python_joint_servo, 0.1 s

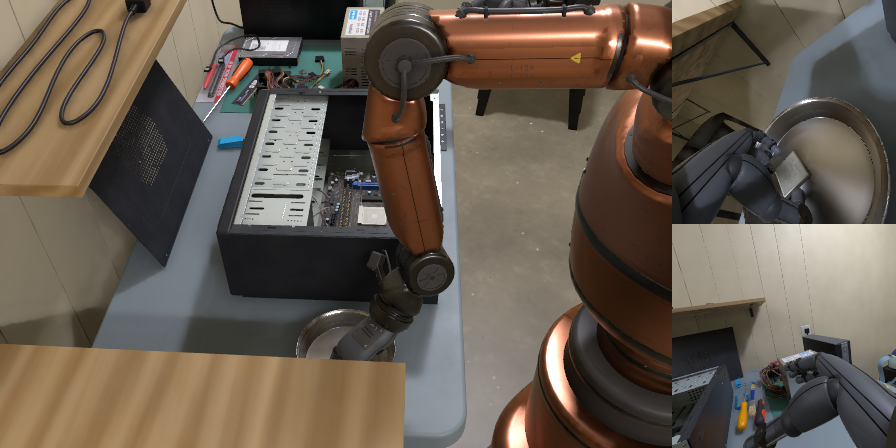R joints 14 70 -10 85 -74 -60 81, 585 -100 212, 6 90 -44, 98 1 17, 81, tips 13 -10 103, 18 89 104, 3 90 105, -11 90 102. L joints 38 71 -28 110 -162 45 -146, 236 526 15, 10 2 -100, -3 -100 -2, 32, tips 13 -9 93, 13 -72 94, 5 -37 57, -8 -34 51. Torso joints 240. Camera -250 904 907, 58 -44 -69, -64 -77 -5
right.servo_j([0.253, 1.221, -0.171, 1.489, -1.289, -1.048, 1.413])
right.gripper.move(0.081)
right.move_thumb(0.013, -0.010, 0.103)
right.move_index(0.018, 0.089, 0.104)
right.move_middle(0.003, 0.090, 0.105)
right.move_ring(-0.011, 0.090, 0.102)
left.servo_j([0.660, 1.234, -0.489, 1.914, -2.831, 0.780, -2.547])
left.gripper.move(0.032)
left.move_thumb(0.013, -0.009, 0.093)
left.move_index(0.013, -0.072, 0.094)
left.move_middle(0.005, -0.037, 0.057)
left.move_ring(-0.008, -0.034, 0.051)
torso.move(0.240)

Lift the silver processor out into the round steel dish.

left.servo_j([0.661, 1.240, -0.488, 1.911, -2.829, 0.781, -2.547])
left.gripper.move(0.037)
left.move_thumb(0.013, -0.004, 0.095)
left.move_middle(0.005, -0.037, 0.062)
left.move_ring(-0.008, -0.034, 0.055)
